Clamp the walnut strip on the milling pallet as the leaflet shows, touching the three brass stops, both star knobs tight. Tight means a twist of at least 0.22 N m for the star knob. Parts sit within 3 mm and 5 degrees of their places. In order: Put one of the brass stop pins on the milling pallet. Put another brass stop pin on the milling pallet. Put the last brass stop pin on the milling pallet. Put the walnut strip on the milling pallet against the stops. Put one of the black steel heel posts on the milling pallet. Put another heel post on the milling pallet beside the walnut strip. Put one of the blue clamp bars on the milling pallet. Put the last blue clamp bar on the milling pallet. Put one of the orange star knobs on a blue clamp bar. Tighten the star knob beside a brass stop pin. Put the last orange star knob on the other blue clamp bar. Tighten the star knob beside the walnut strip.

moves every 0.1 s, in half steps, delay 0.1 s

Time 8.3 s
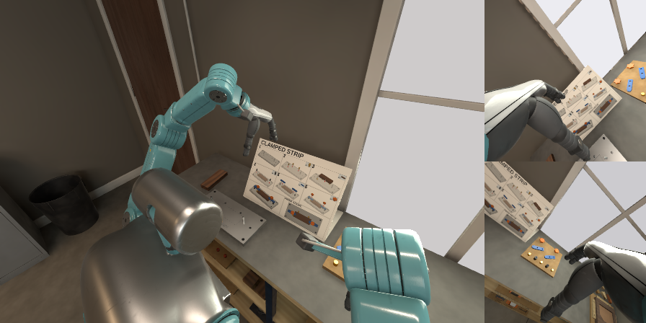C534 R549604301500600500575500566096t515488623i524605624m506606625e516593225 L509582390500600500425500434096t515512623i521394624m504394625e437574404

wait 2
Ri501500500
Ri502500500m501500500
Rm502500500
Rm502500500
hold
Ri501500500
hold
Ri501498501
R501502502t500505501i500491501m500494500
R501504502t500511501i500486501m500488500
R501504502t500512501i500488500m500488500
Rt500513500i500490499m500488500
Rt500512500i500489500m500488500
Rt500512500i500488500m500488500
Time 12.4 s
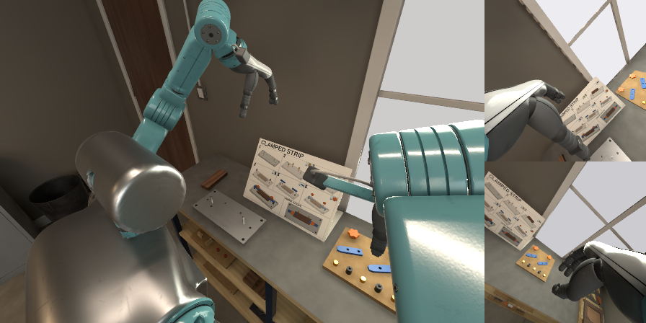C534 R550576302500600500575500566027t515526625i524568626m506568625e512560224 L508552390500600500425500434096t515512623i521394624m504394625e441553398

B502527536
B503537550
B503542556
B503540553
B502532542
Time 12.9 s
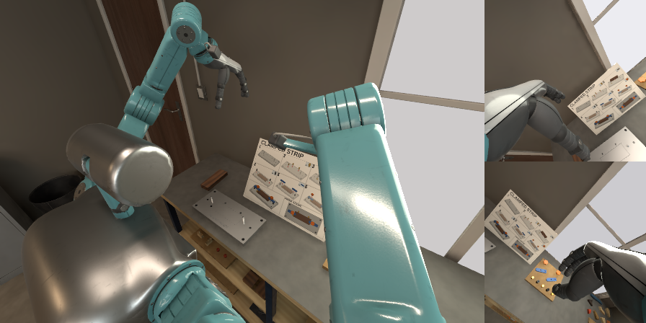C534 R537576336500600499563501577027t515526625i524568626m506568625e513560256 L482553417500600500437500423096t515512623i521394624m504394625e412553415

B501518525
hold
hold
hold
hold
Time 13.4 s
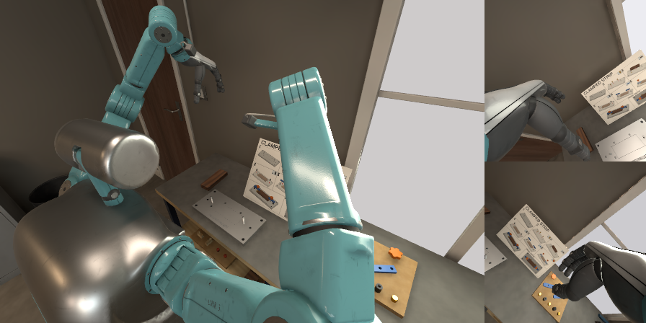C534 R532576348500600500558500581027t515526625i524568626m506568625e513560263 L472552424500600500441500419096t515512623i521394624m504394625e405553418

R496498505
hold
hold
hold
hold
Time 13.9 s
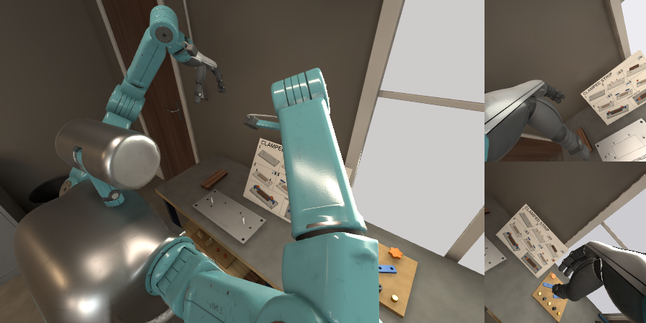C534 R531576348500600500558500581027t515526625i524568626m506568625e513560263 L471552425500600500441500419096t515512623i521394624m504394625e405553418

R500500500
R506504499
R519510497502496499500
R531516495502494499500
R545524495502492499500e534542496
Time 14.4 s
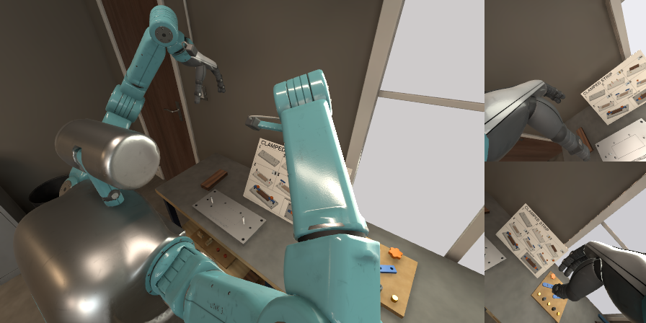C534 R534577348500600500557500582027t515526625i524568626m506568625e515562263 L471552425500600500441500419096t515512623i521394624m504394625e405553418

R555536494504490498500e544556498
R564548494504490498500e546568497
R571560493504490498500e545576500
R576576495504488498500e547592503
R577590496504486498500e544602507
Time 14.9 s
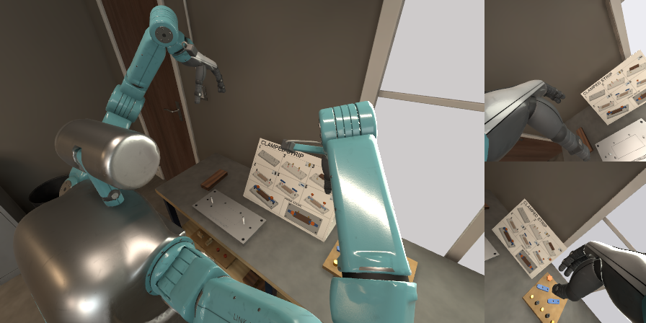C534 R550589346501600504549496587027t515526625i524568626m506568625e527581263 L471552425500600500441500419096t515512623i521394624m504394625e405553418

R574604500502486499500e540612513
R568614501501488497500e531616518
R558626504499488498500e519620519
R546632510497486499500e510620524
R534634514497486499500e503612528
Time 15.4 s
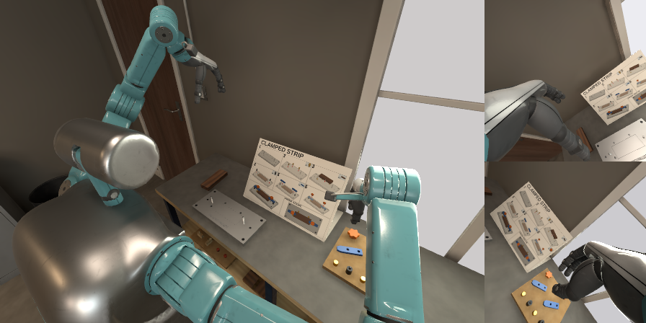C534 R566615347501600505539495592027t515526625i524568626m506568625e533606266 L471552425500600500441500419096t515512623i521394624m504394625e404553418

R522636516497488499500e492612529
R512626519497488499500e484604531
R498618519496488500500e480590531
R491608518496488500500e476580528
R487592518496490500500e475568526
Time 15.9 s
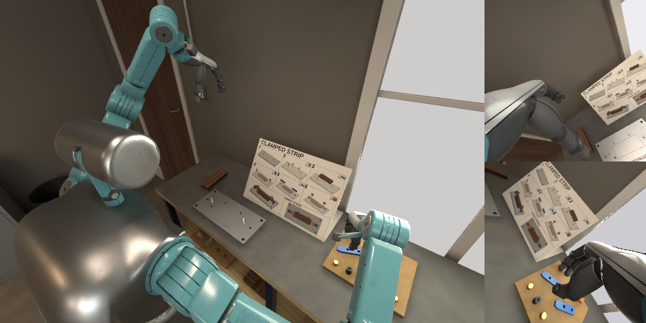C534 R571652351500600502527498596027t515526625i524568626m506568625e530638275 L471552425500600500441500419096t515512623i521394624m504394625e405553418

R486574516496492500500e478554523
R487556514497494499500e481540516
R491538509498496501500e486526512
R496520505500498500500e492514506
R498506501
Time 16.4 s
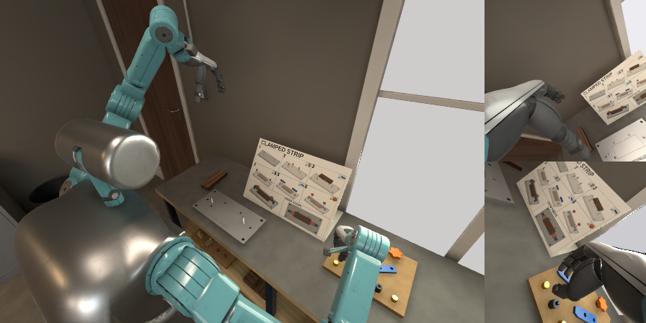C534 R568668355500600500521500598027t515526625i524568626m506568625e525648279 L471552425500600500441500419096t515512623i521394624m504394625e405553418

hold
hold
hold
R498514501
R498528501498500501500
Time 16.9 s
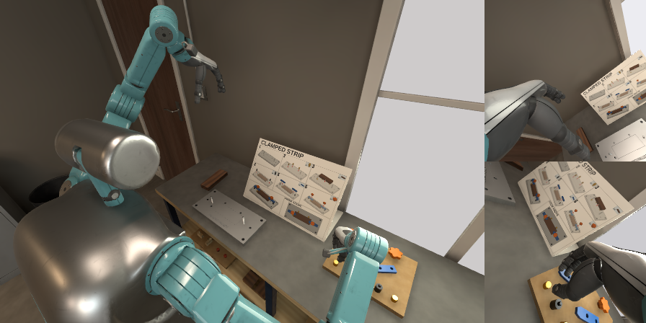C534 R568669355500600500521500598027t515526625i524568626m506568625e525649279 L471552425500600500441500419096t515512623i521394624m504394625e405553418

R500542500
R500546500
R497542499
R500532500
R500524500
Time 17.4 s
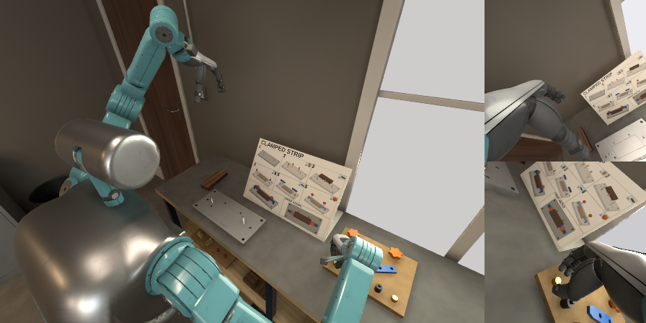C534 R568680355500600500521501598027t515526625i524568626m506568625e522652279 L471552425500600500441500419096t515512623i521394624m504394625e405553418

R500516500
R500508500
hold
hold
Rt500504500i500496500m500498501
Rt500506500i500494500m500496501
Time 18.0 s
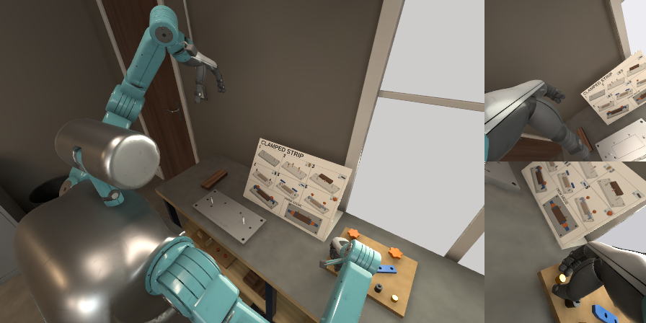C534 R568682355500600499521501598027t515526625i524568626m506568625e521653279 L471552425500600500441500419096t515512623i521394624m504394625e405553418

Rt500506500i500494500m500495500
Rt500505500i500494500m500494500
Rt500505500i500494500m500494500
Rt500505500i500494500m500495500
Rt500501500i500494500m500494500
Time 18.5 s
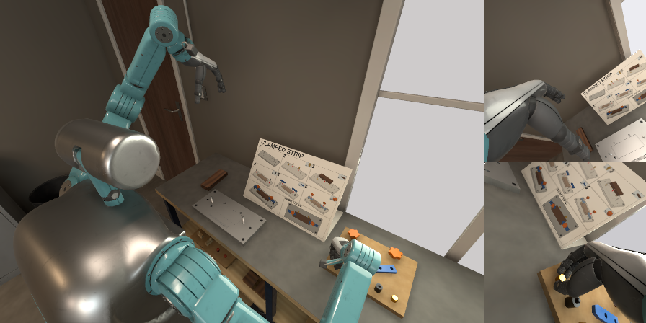C534 R568682355500600499521501598012t515533625i524559626m506560626e521653279 L471552425500600500441500419096t515512623i521394624m504394625e405553418

Ri500497499m500494499
Rt500506498m500498498
Rt501512496i499497498m500498497
Rt501514496i499496499m500497498
R500492500t501510497i499496499
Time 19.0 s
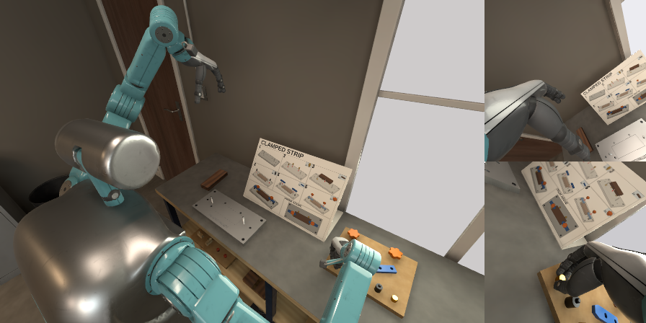C534 R568682355500600499521501598008t516535624i524557625m506558625e521653279 L471552425500600500441500419096t515512623i521394624m504394625e405553418

R500484500
R500474500i499494498m500495498
R496470502500498500500
R477470507500492500500
R449474515500484500500t500509497
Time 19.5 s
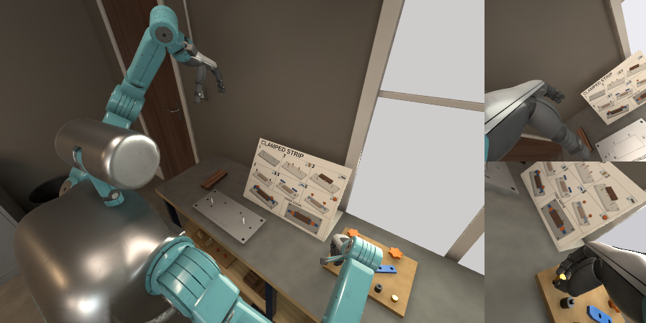C534 R567677355500600500520500598008t516535624i525557626m506559626e523651279 L471552425500600500441500419096t515512623i521394624m504394625e405553418

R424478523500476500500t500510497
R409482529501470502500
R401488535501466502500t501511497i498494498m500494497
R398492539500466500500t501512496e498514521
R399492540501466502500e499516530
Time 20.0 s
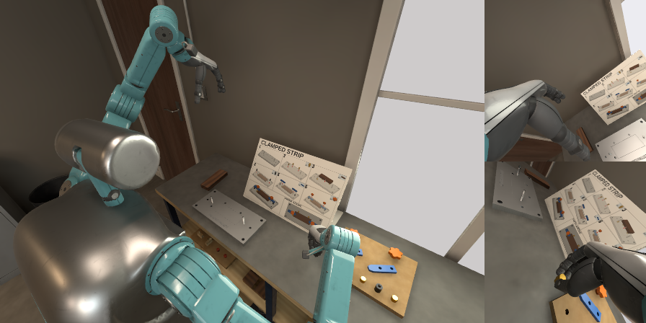C534 R545672362500600500495500600007t515535624i524557626m507558625e522652280 L471552425500600500441500419096t515512623i521394624m504394625e405553418

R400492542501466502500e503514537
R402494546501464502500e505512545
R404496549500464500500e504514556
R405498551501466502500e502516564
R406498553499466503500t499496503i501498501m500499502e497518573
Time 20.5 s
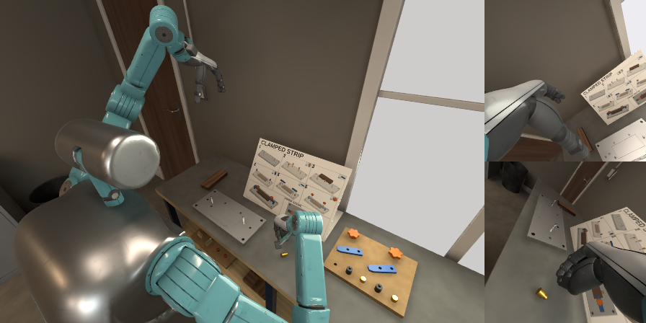C534 R519670374501600500464501593000t516544621i523553624m506554623e523656293 L471552425500600500441500419096t515512623i521394624m504394625e405553418

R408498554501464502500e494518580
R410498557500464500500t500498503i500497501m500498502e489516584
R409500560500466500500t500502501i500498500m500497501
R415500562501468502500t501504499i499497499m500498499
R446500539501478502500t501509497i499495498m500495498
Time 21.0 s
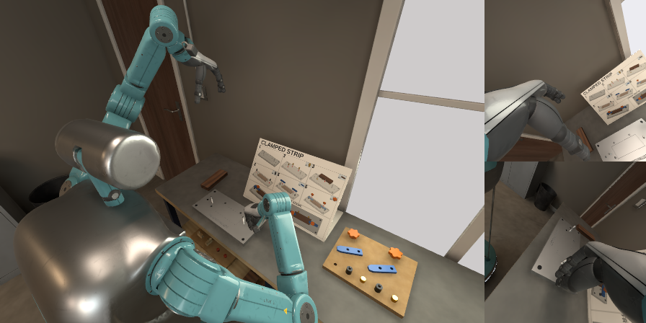C534 R495670389500600499436501577000t515541625i524551626m507552626e519660316 L471552425500600500441500419096t515512623i521394624m504394625e405553418

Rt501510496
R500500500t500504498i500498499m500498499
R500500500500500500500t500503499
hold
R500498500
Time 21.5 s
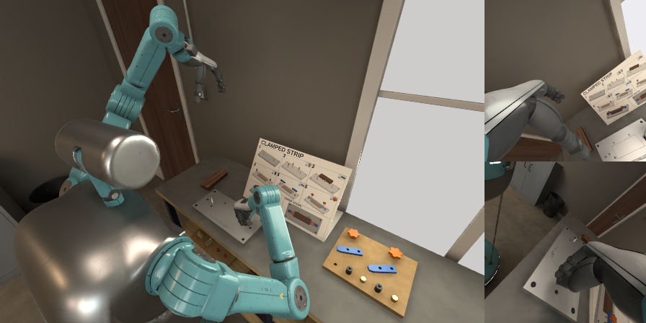C534 R490670392500600499431501573000t515542624i524550625m507551625e519660318 L471552425500600500441500419096t515512623i521394624m504394625e405553418

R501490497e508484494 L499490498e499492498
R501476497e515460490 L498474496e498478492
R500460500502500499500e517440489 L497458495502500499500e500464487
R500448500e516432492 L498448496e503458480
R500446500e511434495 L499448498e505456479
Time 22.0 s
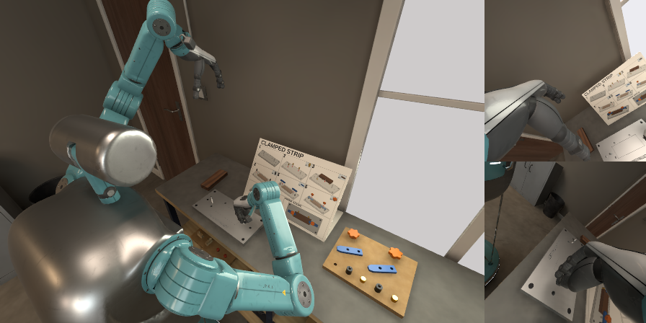C534 R490663392501600500431501573000t515542624i524550625m507551625e522649317 L471546424501600500441501419096t515512623i521394624m504394625e405546415

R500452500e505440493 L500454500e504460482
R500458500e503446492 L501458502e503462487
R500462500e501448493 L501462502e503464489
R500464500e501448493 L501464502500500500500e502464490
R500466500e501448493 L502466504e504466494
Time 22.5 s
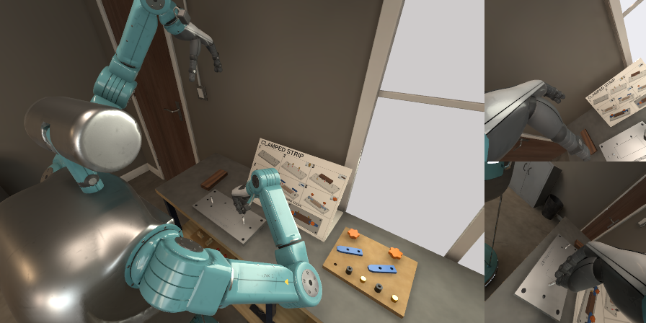C534 R490652392501600500431501573000t515542624i524550625m507551625e523636316 L471535424501600500441501419096t515512623i521394624m504394625e406538411

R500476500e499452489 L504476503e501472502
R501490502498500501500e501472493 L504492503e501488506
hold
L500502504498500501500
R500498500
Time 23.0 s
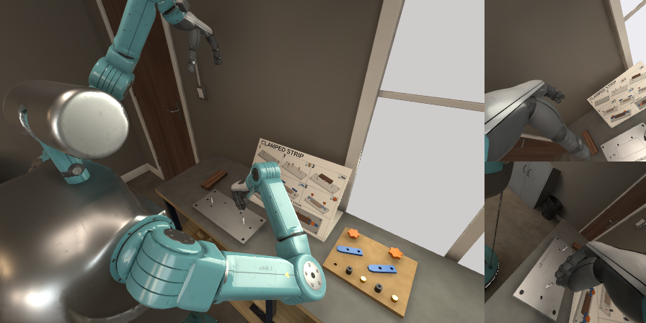C534 R490648392500600499431501573000t515542624i524550625m507551625e523627314 L471530425500600500441500419096t515512623i521394624m504394625e406533411

L498496496
hold
Rt500502500i500502501m499498499
Rt500489503i501515504m498492491
Rt499470503i499533504m498487474
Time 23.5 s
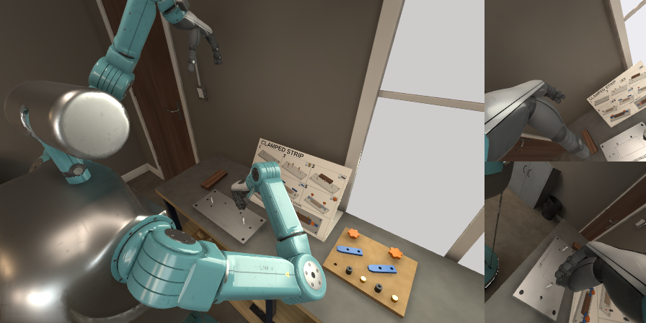C534 R490647392500600499431501573000t515542624i524551625m507551625e523627314 L471530425500600500441500419096t515512623i521394624m504394625e406533411

Rt498459501i493546499m500490458 L500500500
Rt501459497i491539496m501500460
Rt501471495i493524495
Rt501483496i495513496
Ri498506498m500502497
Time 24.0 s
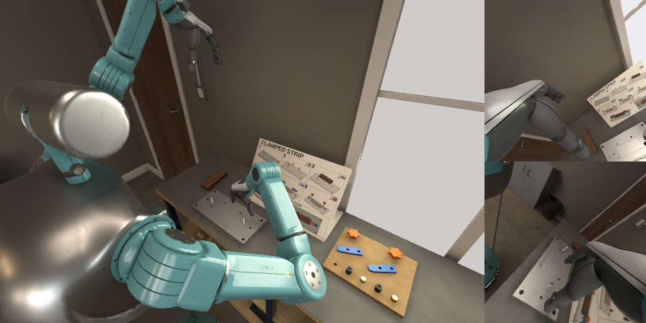C534 R490647392500600499431501573063t515493624i517601625m506542576e523627314 L471530425500600500441500419096t515512623i521394624m504394625e406533411

Rm500501499
hold
R502500499502500499500t500507502i500497501
R508506494504504495500t500512501i500492501
R517514485509508491500t500512501i500489501
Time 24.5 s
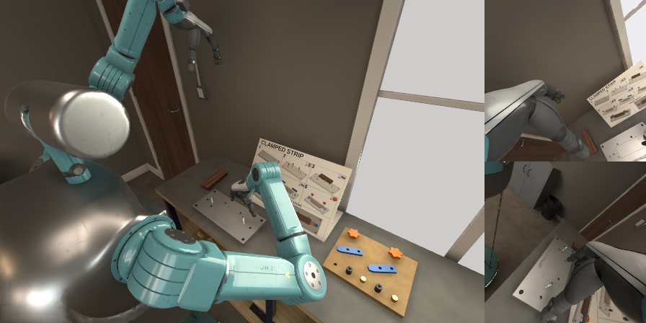C534 R491648392502600500432501573064t515493624i515602625m506543574e523628313 L471530425500600500441500419096t515512623i521394624m504394625e406533411

R526524476513512486500t500512500i500488500
R532532470515516481500t500511500i500488500
R538538465518520477500t500512500i500487500
R542540463519522475500t500513500i500487500
R541542461519520472500t500511500i500487500
